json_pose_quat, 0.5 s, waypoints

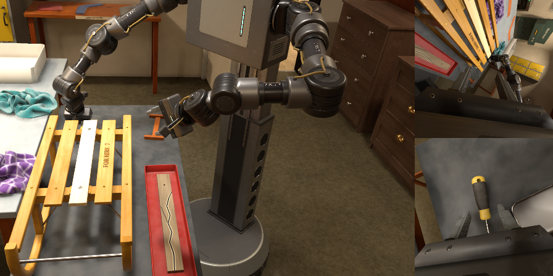R 357 -576 756, -36 -31 -88, -66 75 0, 60. L 541 93 1142, -1 -82 -57, 0 -57 82, 55. Base. Camera 1246 820 1744, -67 -51 -54, -64 76 8
{"right": {"position": [0.357, -0.576, 0.756], "rotation": [0.228, 0.343, -0.907, 0.084], "gripper": 0.060}, "left": {"position": [0.541, 0.093, 1.142], "rotation": [0.464, 0.886, 0.000, -0.004], "gripper": 0.055}, "base": [0.000, 0.000, 0.000]}

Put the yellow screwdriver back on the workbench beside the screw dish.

{"right": {"position": [0.365, -0.569, 0.856], "rotation": [0.226, 0.344, -0.908, 0.084]}, "left": {"position": [0.540, 0.094, 1.143], "rotation": [0.464, 0.886, -0.001, -0.003]}}
